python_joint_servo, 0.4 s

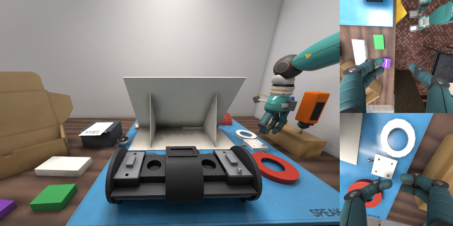R joints 86 69 -101 66 -70 66 -95, 526 -448 870, -1 1 -100, 25 -97 -1, 14, tips 0 -16 129, 12 15 131, -12 15 131. L joints 84 82 -71 126 -82 84 -127, 359 260 985, 0 0 -100, -99 15 0, 53, tips 0 36 146, 12 -35 146, -12 -34 147. Torso joints 485. Base. Head -9 19. Camera 200 -15 1084, 93 -15 -32, -16 -99 0
right.servo_j([1.504, 1.206, -1.756, 1.151, -1.217, 1.154, -1.656])
right.gripper.move(0.014)
right.move_thumb(0.000, -0.016, 0.129)
right.move_index(0.012, 0.015, 0.131)
right.move_middle(-0.012, 0.015, 0.131)
left.servo_j([1.462, 1.434, -1.241, 2.195, -1.440, 1.464, -2.212])
left.gripper.move(0.053)
left.move_thumb(0.000, 0.036, 0.146)
left.move_index(0.012, -0.035, 0.146)
left.move_middle(-0.012, -0.034, 0.147)
torso.move(0.485)
base.move(0.000, 0.000, 0.000)
head.move(-0.164, 0.329)

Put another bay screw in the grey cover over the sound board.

right.servo_j([1.544, 1.194, -1.839, 1.159, -1.174, 1.119, -1.015])
right.move_thumb(0.000, -0.017, 0.129)
right.move_middle(-0.012, 0.014, 0.130)
left.move_thumb(0.000, 0.035, 0.146)
left.move_index(0.012, -0.034, 0.146)
